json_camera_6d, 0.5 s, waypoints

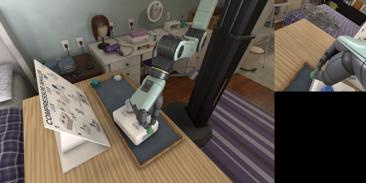R 46 112 504, 11 83 54, -77 42 -49, 0, tips 19 44 148, 22 71 150, 8 52 78, -13 50 70. Camera 574, 0 -75 -66
{"arm": {"position": [0.046, 0.112, 0.504], "rotation": [0.632, 0.365, -0.684, -0.767, 0.420, -0.485], "gripper": 0.000, "thumb": [0.019, 0.044, 0.148], "index": [0.022, 0.071, 0.150], "middle": [0.008, 0.052, 0.078], "ring": [-0.013, 0.050, 0.070]}}

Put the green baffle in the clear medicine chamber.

{"arm": {"position": [-0.004, 0.024, 0.534], "rotation": [0.358, 0.474, -0.804, -0.931, 0.244, -0.271], "gripper": 0.000, "thumb": [0.022, 0.060, 0.142], "index": [0.024, 0.055, 0.144], "middle": [0.008, 0.053, 0.076], "ring": [-0.013, 0.051, 0.068]}}
